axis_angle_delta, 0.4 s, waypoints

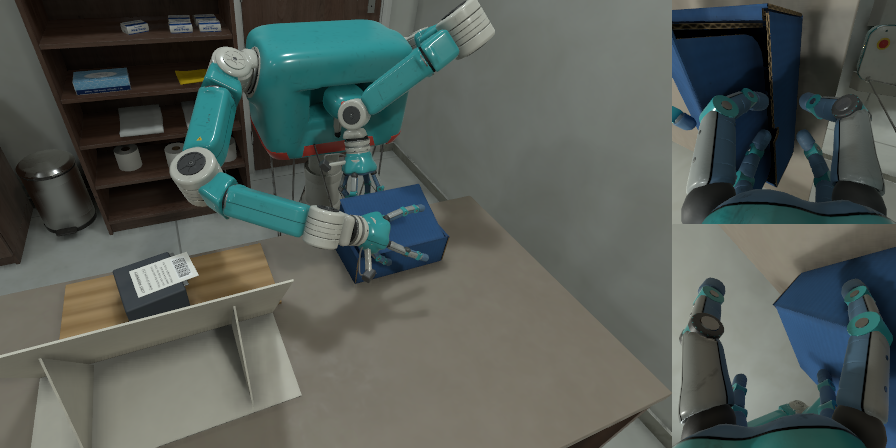R 522 -21 941, -7 90 -43, -100 -9 -3, 125, tips 0 -73 124, 71 0 123, 0 66 126, -73 0 123. L 350 -35 908, 41 0 -91, -64 -71 -29, 44, tips 0 29 123, 28 0 123, 0 -29 123, -28 0 123. Base. Camera 1060 -435 1531, -69 32 -65, 38 92 6

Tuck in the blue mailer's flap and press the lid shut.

right position: -0.2 0.1 -0.5; rotation: -0.03 -0.97 0.23 5.6; gripper: 12.6; thumb: 0.0 0.0 0.0; index: 0.1 0.0 0.0; middle: 0.0 1.8 -0.9; ring: 0.0 0.0 0.0
left position: -0.4 0.6 3.9; rotation: 0.01 0.99 -0.12 5.1; gripper: 4.5; thumb: 0.0 0.0 0.0; index: 0.4 0.0 0.1; middle: 0.0 -0.1 0.0; ring: 0.0 0.0 0.0
base: 0.0 0.0 0.0
